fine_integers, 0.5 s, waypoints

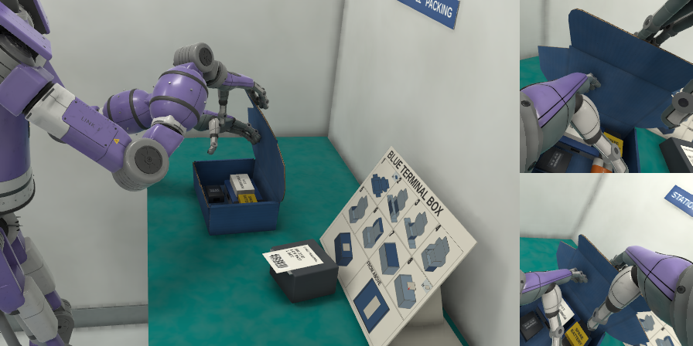R 543 -4 1109, 25 9 -96, 91 33 27, 96, tips 15 -12 123, 21 109 123, 4 106 125, -13 107 122. L 545 13 1003, 33 -75 -57, -92 -40 0, 96, tips 15 35 107, 20 -124 110, 4 -129 109, -12 -129 106. Base. Camera 97 -1344 1646, 32 84 -45, 94 -33 6
54289,-384,110904,17092,24295,3347,9600,1500,-1227,12298,2075,10882,12297,373,10617,12527,-1276,10652,12195,54535,1302,100253,20120,-13218,10548,9600,1530,3518,10744,2042,-12448,11042,368,-12870,10946,-1230,-12899,10614,0,0,0

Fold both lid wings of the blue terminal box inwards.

53943,-341,110595,17059,24350,3264,9600,1505,-1246,12258,2186,10115,12552,377,10634,12525,-1272,10668,12190,54764,1380,100289,20071,-13261,10507,9600,1460,3498,10742,2351,-13506,10311,373,-12871,10940,-1225,-12914,10605,24,15,0
